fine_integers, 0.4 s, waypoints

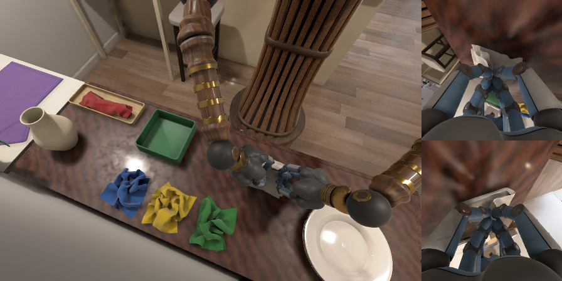R 740 -15 55, -33 48 -81, -52 63 58, 8, tips 0 -15 176, 13 0 176, -1 13 176, -10 0 174. L 740 69 55, -35 -47 -81, 53 61 -58, 8, tips 0 15 176, 12 0 175, -1 -13 176, -11 1 174. Base. Camera 1036 -112 745, -44 -15 -88, -35 93 2
73973,-1459,5532,9397,-26841,-8798,804,0,-1466,17628,1284,-46,17552,-130,1297,17555,-983,-45,17393,74001,6936,5462,-9764,-26637,8836,824,0,1484,17602,1239,43,17547,-112,-1299,17554,-1062,60,17425,0,0,0

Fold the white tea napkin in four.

75497,-1390,3719,8951,-26311,-8826,0,0,-1085,17421,796,-46,17317,18,831,17324,-769,-23,17305,75612,6911,3678,-9293,-26090,8844,0,0,1272,17475,712,-47,17270,14,-770,17263,-868,-13,17292,-6,3,5
